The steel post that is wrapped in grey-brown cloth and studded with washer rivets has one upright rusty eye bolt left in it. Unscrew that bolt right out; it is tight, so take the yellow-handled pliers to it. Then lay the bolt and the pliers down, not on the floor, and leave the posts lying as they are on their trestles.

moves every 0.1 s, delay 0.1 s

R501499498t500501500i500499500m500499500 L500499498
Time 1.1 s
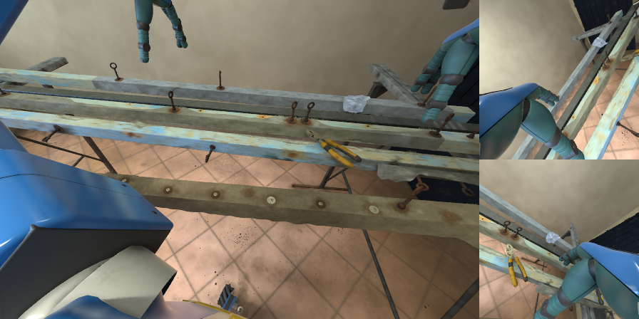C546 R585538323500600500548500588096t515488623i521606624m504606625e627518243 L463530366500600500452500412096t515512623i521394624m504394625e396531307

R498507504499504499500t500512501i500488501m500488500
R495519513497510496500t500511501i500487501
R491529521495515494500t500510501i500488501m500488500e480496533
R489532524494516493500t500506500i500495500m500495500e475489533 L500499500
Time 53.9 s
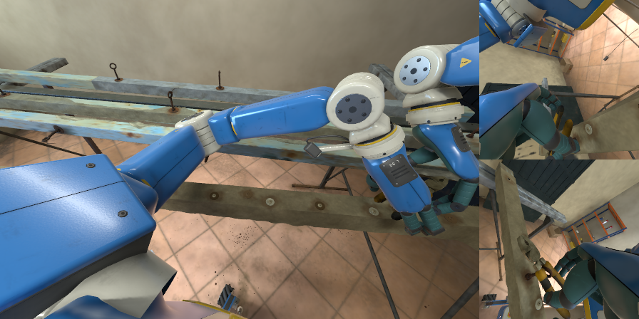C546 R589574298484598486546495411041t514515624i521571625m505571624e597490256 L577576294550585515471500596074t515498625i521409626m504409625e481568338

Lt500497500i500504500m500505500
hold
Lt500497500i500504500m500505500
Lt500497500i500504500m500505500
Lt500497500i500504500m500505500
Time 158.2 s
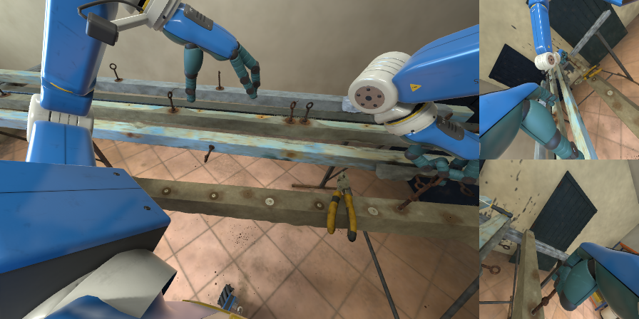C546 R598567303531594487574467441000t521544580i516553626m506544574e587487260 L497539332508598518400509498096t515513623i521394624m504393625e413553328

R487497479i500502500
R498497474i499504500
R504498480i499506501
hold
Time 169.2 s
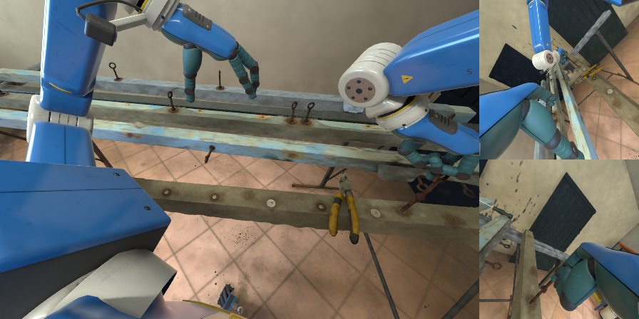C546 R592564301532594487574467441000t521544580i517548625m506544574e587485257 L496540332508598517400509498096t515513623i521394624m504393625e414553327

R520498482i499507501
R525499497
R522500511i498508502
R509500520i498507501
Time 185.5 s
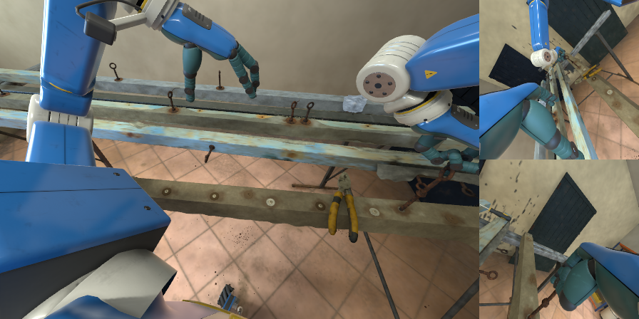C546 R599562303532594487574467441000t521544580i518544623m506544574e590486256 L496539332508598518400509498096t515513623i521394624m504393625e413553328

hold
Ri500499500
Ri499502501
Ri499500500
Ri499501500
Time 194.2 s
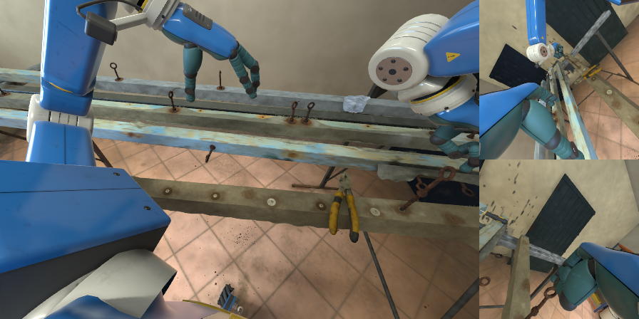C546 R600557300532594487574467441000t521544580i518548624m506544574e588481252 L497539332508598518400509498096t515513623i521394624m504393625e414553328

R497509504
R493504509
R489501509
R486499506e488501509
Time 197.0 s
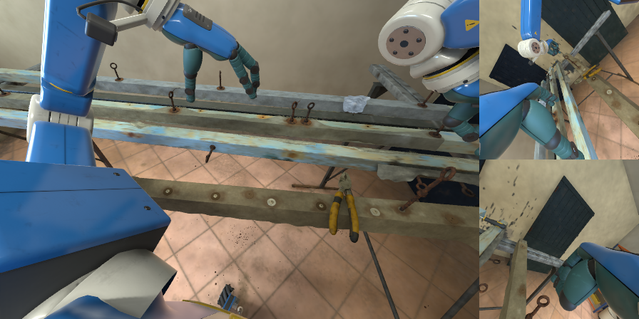C546 R600547302532594487574467441000t521544580i517548624m506544574e587479249 L497539332508598518400509498096t515513623i521394624m504393625e414554328

Ri500501500
hold
hold
Ri500499500
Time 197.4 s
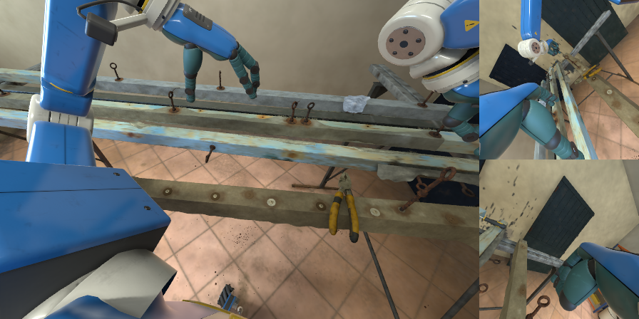C546 R600547302532594487574467441000t521544580i517547624m506544574e587479249 L497539332508598518400509498096t515513623i521394624m504393625e414553328

hold
Ri500499500
Ri500501500
Ri500501500
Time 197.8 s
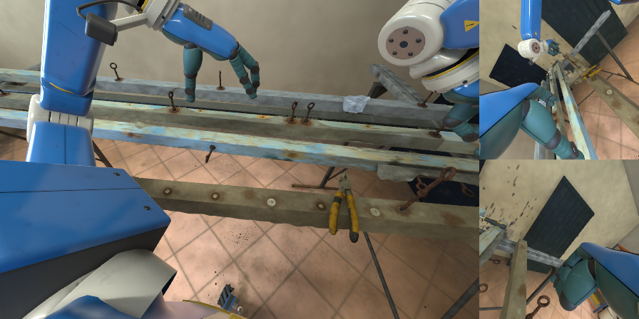C546 R600547302532594487574467441000t521544580i517547624m506544574e587479249 L497539332508598518400509498096t515513623i521394624m504393625e414553328

hold
hold
Ri500502501
hold
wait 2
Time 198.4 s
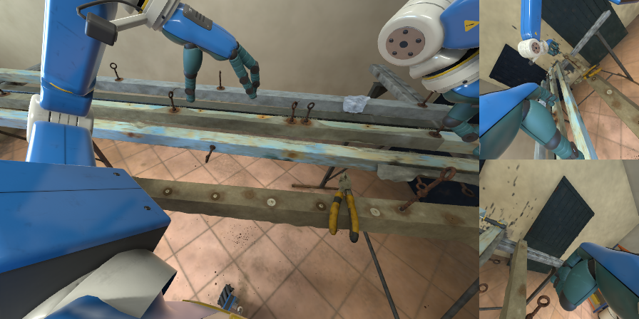C546 R600547302532594487574467441000t521544580i518546624m506544574e587479249 L497539332508598518400509498096t515513623i521394624m504393625e414553328

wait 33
Rt500500501i499502501
Rt500501510i498514503
Rt497488533i497534504
Rt495461543i497545502
Rt495449533i499544498
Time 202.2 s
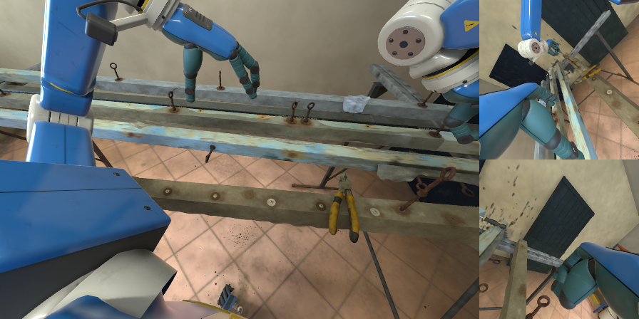C546 R600547302532594487574467441000t520541601i515565628m506544574e587479249 L497539332508598518400509498096t515513623i521394624m504393625e414553328

Rt497456513i500531495
Rt499475499i501517496
Rt499489497
hold
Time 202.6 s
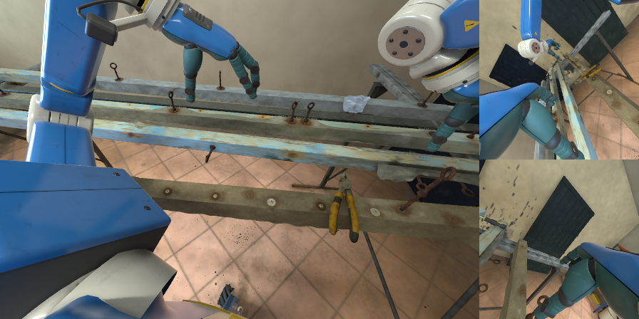C546 R600547302532594487574467441064t516493624i515601625m506544574e587479249 L497539332508598518400509498096t515513623i521394624m504393625e414553328

hold
R500499499505521502500t500505501i500497501
R498500499510541504500t500518502i499488502e500512517
R498501499512553506500i500488501e499512517
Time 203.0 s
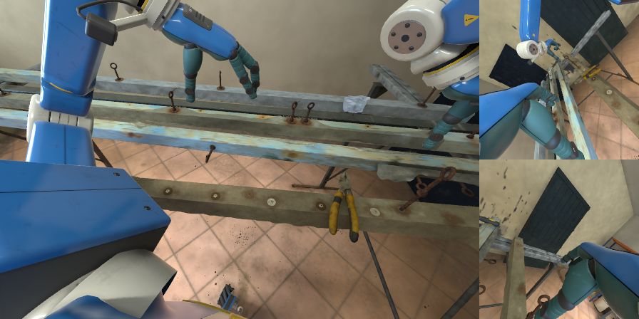C546 R600547302528595486563471428068t515491623i515604624m506544574e587480251 L497539332508598518400509498096t515513623i521394624m504393625e414554328

R498501499512554506500t500513500i500488500e500509511
R498500498512554506500t500510500i500490500
R497499497513554506500t500512500i500488500e527511495
R497500496513554506500t500514500i500488500e545516483
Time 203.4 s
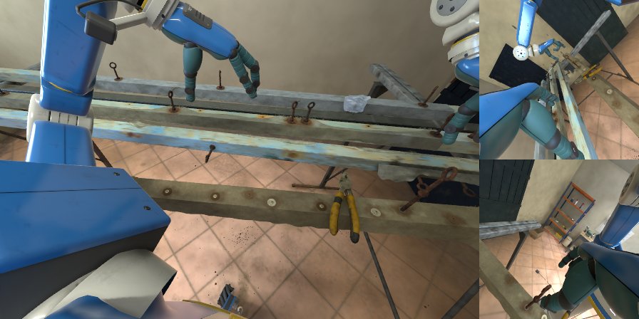C546 R597548302511599489498489401042t515509624i515587626m506544574e588483254 L497539332508598518400509498096t515513623i521394624m504393625e414553327

R498501495512553506500t500511500i500489500e551517473
R500502495508554504500t500499500i500499500e547517468
R501503496505555502500t501505499i501492499m500500499e542517466
R501505497502555501500t500502500i500495500m499500500e535515463
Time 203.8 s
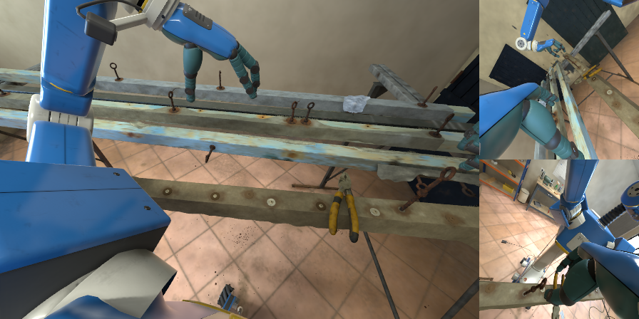C546 R596549302501600499431500428027t515518625i515577626m506544574e605489245 L497539332508598518400509498096t515513623i521394624m504393625e413553328

R501505498501555501500m499500500e530513458
R500505497500556501500t500505499i500495499m500499500e527512454
R501505497500555500500t501516497i501485497m501500497e524513450
R502506497501555500500t500501500i500499500m501500500e519512449
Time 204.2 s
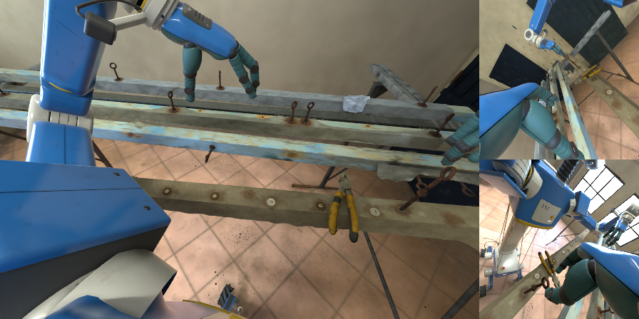C546 R596551302500600499401500487021t515522624i515572625m506543574e618494228 L496539332508598518400509498096t515513623i521394624m504393625e413553328

R501505497501552500500t500496501e514512451
R500502497501533500500
R499499499501514500500
hold
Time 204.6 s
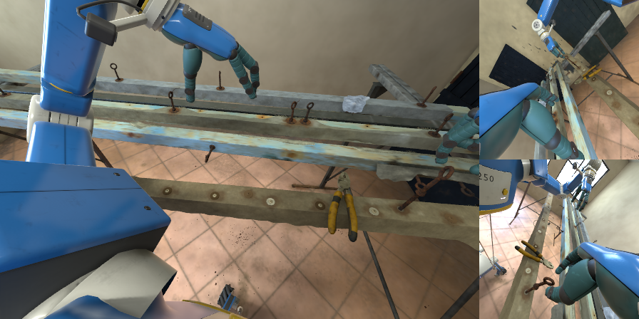C546 R597554301500600500414500552019t515523624i516570625m507543574e623498212 L496539332508598518400509498096t515513623i521394624m504393625e413554329

R499500501501500500500i500501500
hold
hold
hold
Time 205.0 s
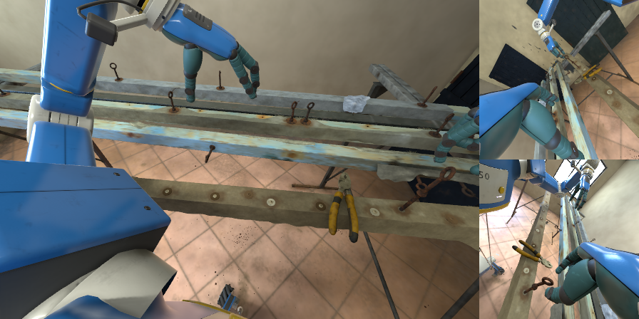C546 R597554302500600500415500552020t515522625i516571625m507543574e623498210 L497539332508598518400509498096t515513623i521394624m504393625e413554328

hold
hold
hold
hold
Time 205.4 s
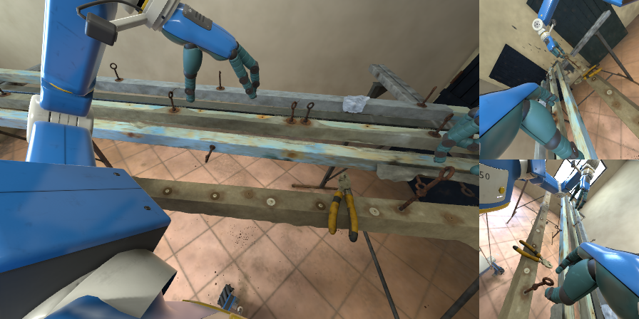C546 R597554302500600500415500552020t515522625i516571625m507543574e623498210 L497539332508598518400509498096t515513623i521394624m504393625e413554328

hold
hold
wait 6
R499502498500499500500
R499506498500498500500
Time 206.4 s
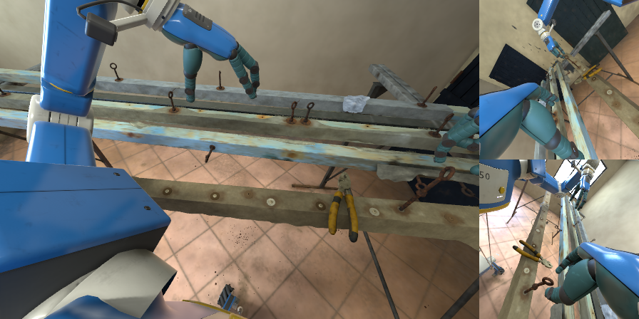C546 R597554302500600500415500552020t515522625i516571625m507543574e623498210 L497539332508598518400509498096t515513623i521394624m504393625e413554328

R499509498500497500500
R500509498
R499509498500497500500
R499508498
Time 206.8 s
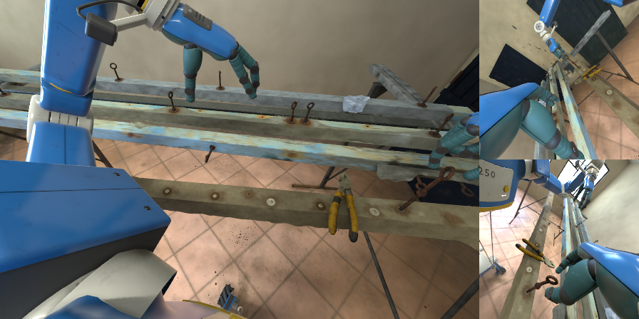C546 R597557301500600500413500550020t515522625i516571625m507543574e624499211 L497539332508598518400509498096t515513623i521394624m504393625e413554328

R499505499500498500500
R500501499
hold
hold
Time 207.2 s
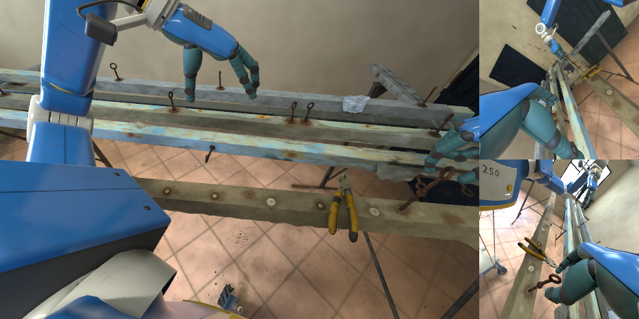C546 R597560301500600500412500547020t515522625i516571625m507543574e624500212 L497539332508598518400509498096t515513623i521394624m504393625e413554328

hold
Rt500506500i500495500
hold
Rt500506500
Rt500505500i500495500
Rt500505500i500495500
